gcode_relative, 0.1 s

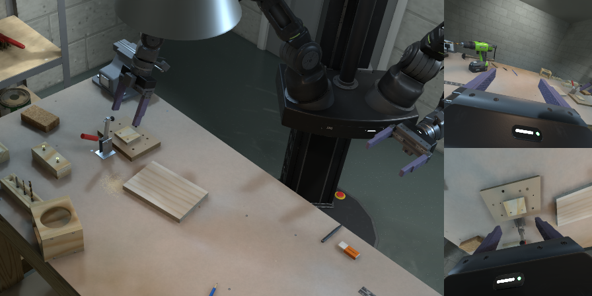R 242 -736 113, 26 -27 -93, 71 70 0, 87. L 513 -8 236, 62 -78 -7, -78 -62 7, 110. Camera 1789 -590 1349, -75 8 -66, 2 100 10

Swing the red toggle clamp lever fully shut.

T1 G91 G1 X11.9 Y-12.3 Z9.4 A0.0 B0.0 C0.0 S51.6
